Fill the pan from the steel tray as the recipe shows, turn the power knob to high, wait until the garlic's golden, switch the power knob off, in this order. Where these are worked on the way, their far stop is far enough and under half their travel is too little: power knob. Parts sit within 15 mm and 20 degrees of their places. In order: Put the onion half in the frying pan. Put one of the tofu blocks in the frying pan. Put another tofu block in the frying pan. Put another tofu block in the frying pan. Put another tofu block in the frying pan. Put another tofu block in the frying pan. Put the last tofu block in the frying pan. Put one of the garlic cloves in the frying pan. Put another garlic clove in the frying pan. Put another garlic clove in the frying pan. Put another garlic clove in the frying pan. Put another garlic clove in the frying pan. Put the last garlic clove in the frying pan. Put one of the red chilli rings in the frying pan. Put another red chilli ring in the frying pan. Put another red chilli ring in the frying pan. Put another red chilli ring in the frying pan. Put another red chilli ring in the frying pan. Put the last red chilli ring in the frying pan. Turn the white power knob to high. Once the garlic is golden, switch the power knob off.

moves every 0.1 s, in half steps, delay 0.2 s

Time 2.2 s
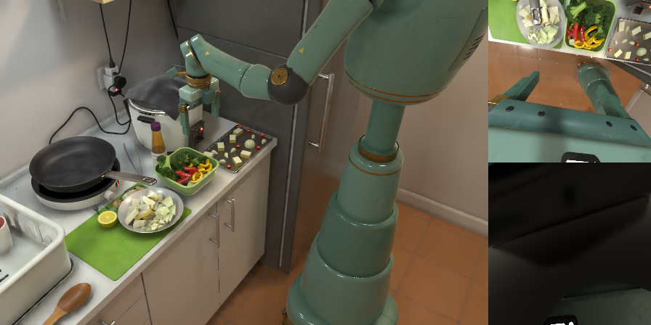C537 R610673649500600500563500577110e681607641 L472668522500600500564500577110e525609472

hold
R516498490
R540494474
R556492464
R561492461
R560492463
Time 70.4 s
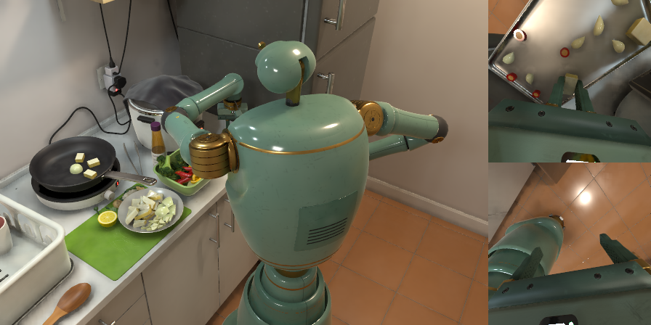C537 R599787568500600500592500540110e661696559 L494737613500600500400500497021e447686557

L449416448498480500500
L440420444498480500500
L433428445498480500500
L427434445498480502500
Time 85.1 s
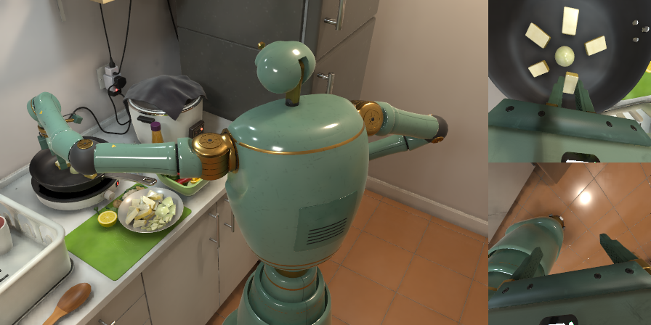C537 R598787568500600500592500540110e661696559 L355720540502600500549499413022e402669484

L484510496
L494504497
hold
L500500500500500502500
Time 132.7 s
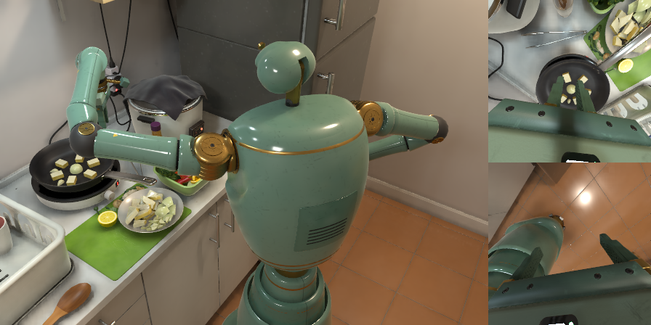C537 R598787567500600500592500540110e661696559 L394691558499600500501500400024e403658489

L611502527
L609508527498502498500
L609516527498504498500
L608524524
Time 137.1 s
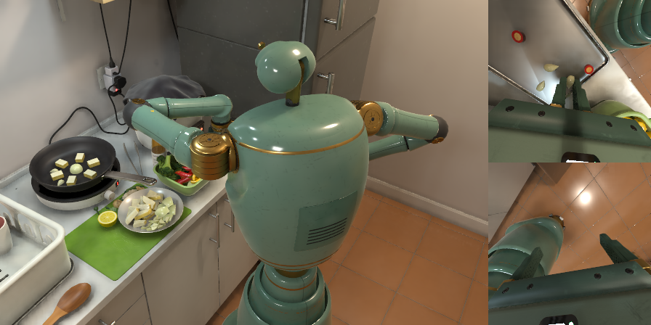C537 R599787568500600500592500540110e661696559 L484739578500600500493500400013e423672542

L450408482500518500500
L438410481500518500500
L432414480498518500500
L424422478498518500500
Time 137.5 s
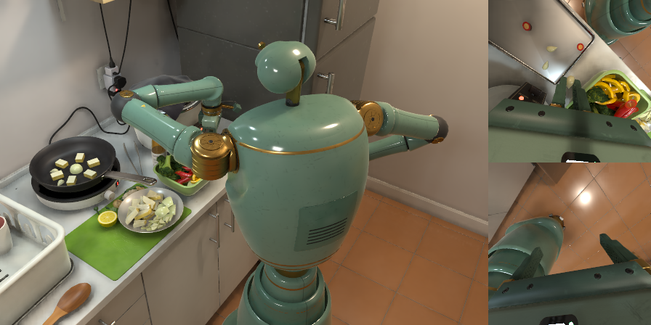C537 R599787568500600500592500540110e661696559 L476720575500600501482501402013e418661534

L418428480498520500500
L410436480498520502500
L406444480500518502500
L400456481500518500500
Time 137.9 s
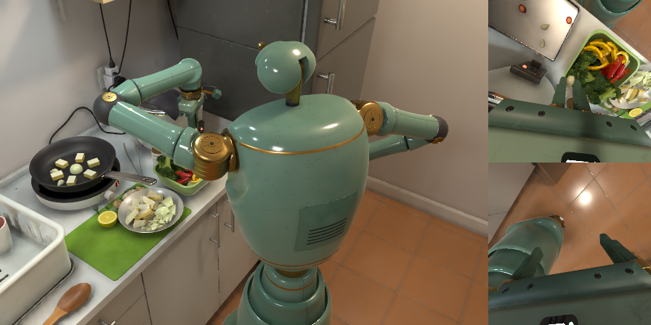C537 R599787567500600500592500540110e661696559 L459704571501600500468500405013e410654520

L396464480498518500500
L392474482498518502500
L391482484500518502500
L389492485500518502500
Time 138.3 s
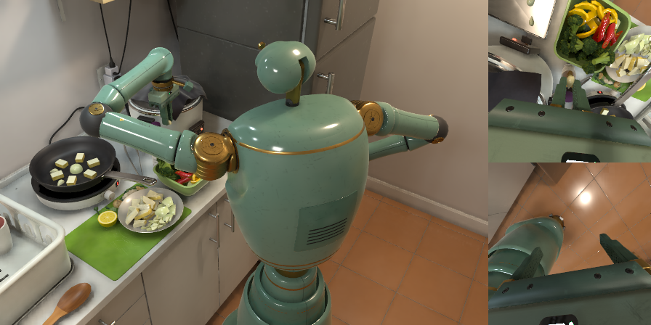C537 R598787567500600500592500540110e661696559 L438695568501600500456501410013e405654505

L387502485500518502500
L387510487500518502500
L389518487500518502500
L390524490500520502500
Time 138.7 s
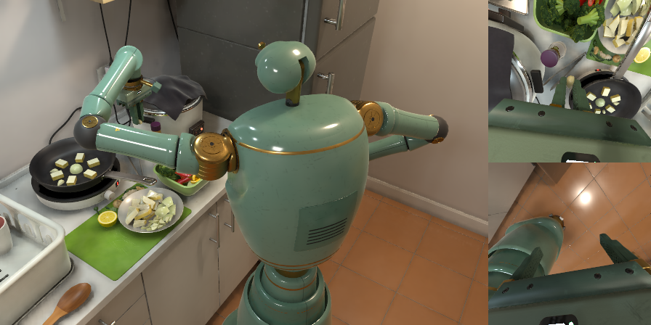C537 R599787567500600500592500540110e661696559 L414694565500600500444501417013e403658496

L392530490500520502500
L392538492500518502500
L394544492500518502500
L398548495500518502500
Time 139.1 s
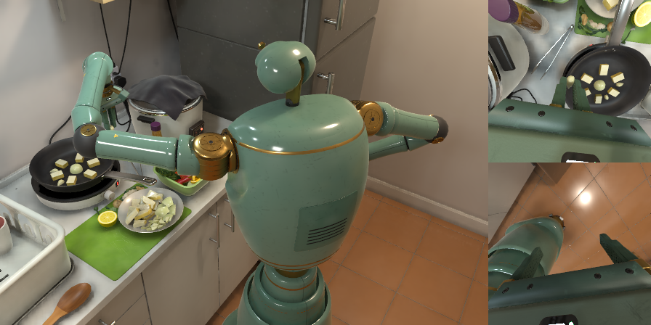C537 R598787567500600500592500540110e661696559 L391699563501600500433500426013e402663494

L400550495500518502500
L406554496502518502500
L411558497502518502500
L426554497500516502500
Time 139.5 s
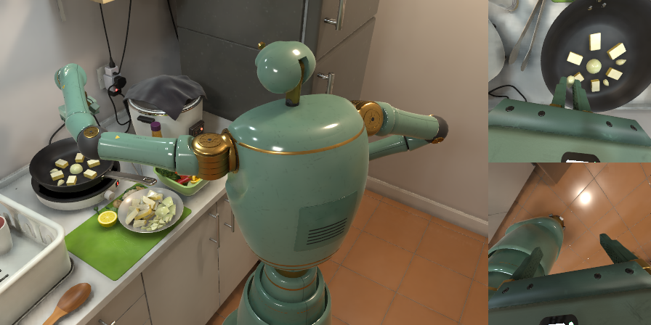C537 R598787567500600500592500540110e661696559 L369709563501600500424501435013e403668499

L443548500499512504500
L462540500499508504500
L476530498500506502500
L488516498500504502500
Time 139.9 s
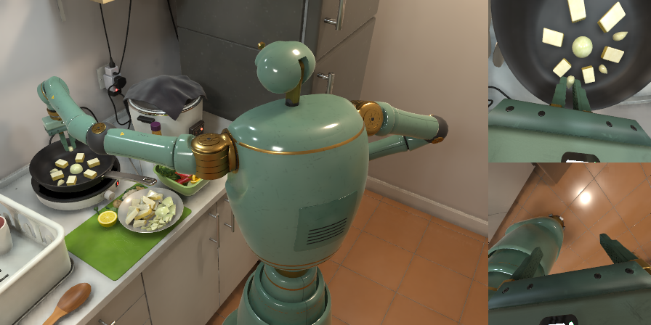C537 R598787568500600500592500540110e661696559 L355720563501600500418501443013e405672510

L496506499
hold
hold
hold
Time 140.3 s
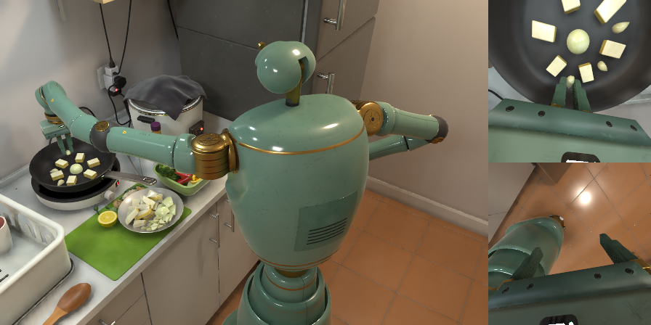C537 R598787567500600500592500540110e661696559 L353723563500600500416500445013e406673514

L498512502
L495524503
L497530504
L500528502
L500522500
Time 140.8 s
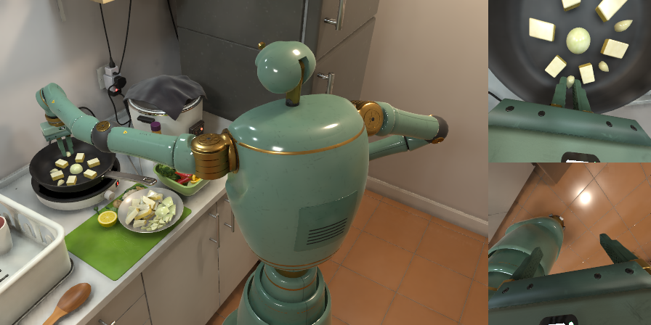C537 R599787567500600500592500540110e661696559 L353725563500600500416500445013e407674516

L500512498
L500504500
L500500500502500500503
hold
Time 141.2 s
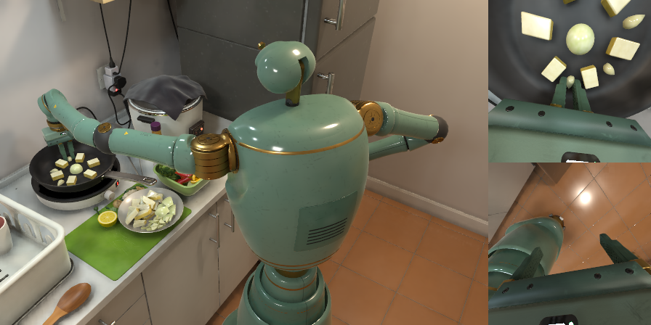C537 R598787567500600500592500540110e661696559 L353730564500600500416500445013e407676516

L500500498
hold
hold
hold
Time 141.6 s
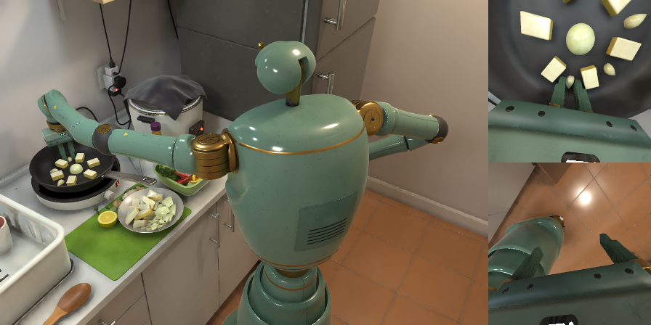C537 R598787567500600500592500540110e661696559 L352730564500600500416500445016e407676516

L500476498
L504452499e493474491
L526442492
L552448479500500500503
L575458471500502500500
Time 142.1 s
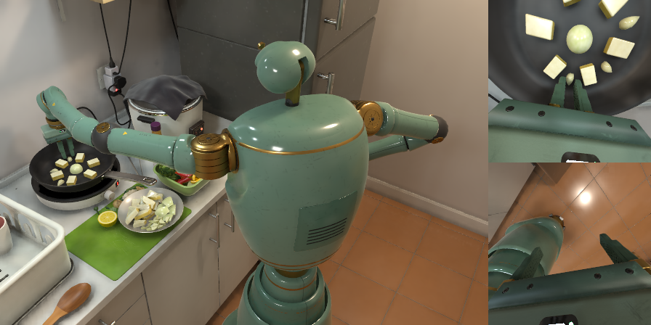C537 R598787568500600500592500540110e661696559 L353726564500600500416500445016e406674515

L596468470500502498504
L607476474498504498500
L609478476
L608476480
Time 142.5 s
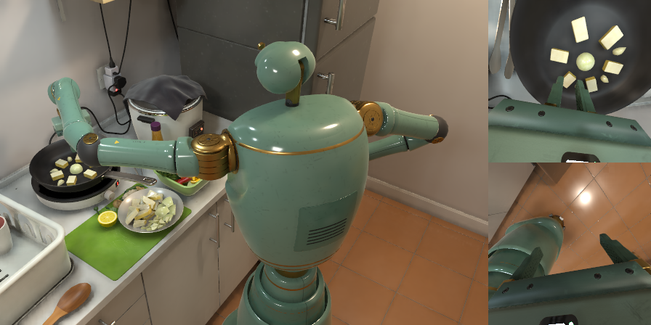C537 R598787567500600500592500540110e661696559 L367716559499600501416500446024e402672495

L608476484499502496500
L609478490499504496500
L610480494
L611480501500502498500
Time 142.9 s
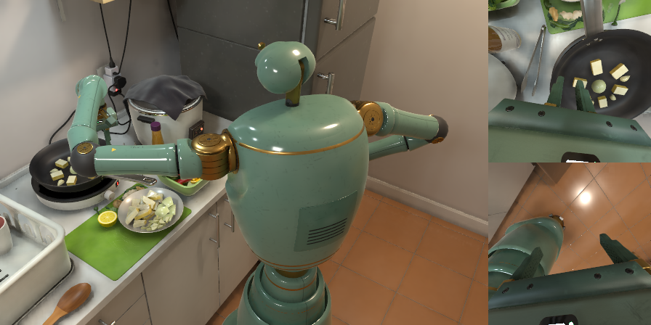C537 R599787567500600500592500540110e661696559 L390712554499600500415499448024e402670483

L611482503500504498500
L612486509
L611490513498502498500e499482544
L610492519498502498500
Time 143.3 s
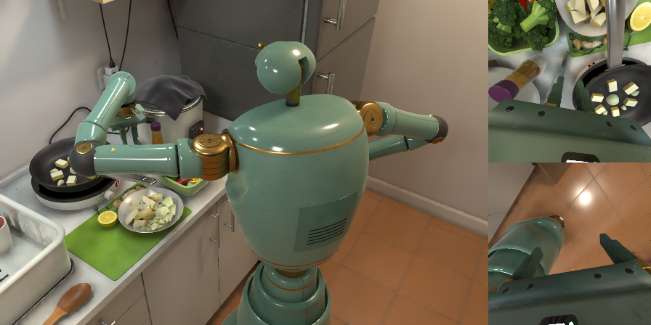C537 R599787567500600500592500540110e661696559 L414708553499600501413499450024e402669483

L610496523500504498500
L609502527
L606506532500502498500
L605514538500502498500
